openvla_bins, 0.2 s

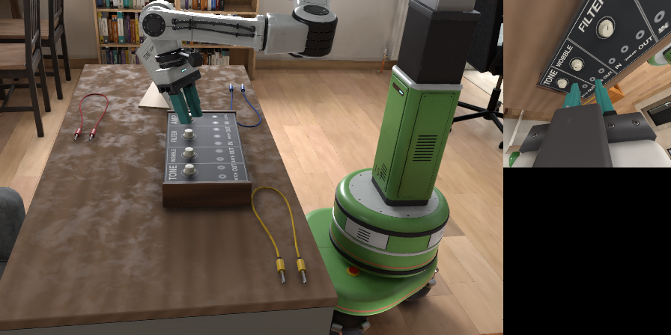R -142 -122 1181, 25 89 38, 56 -46 69, 30. Base. Camera 655, 6 -86 -50

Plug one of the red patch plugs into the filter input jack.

92 124 144 119 154 132 82 128 128 128
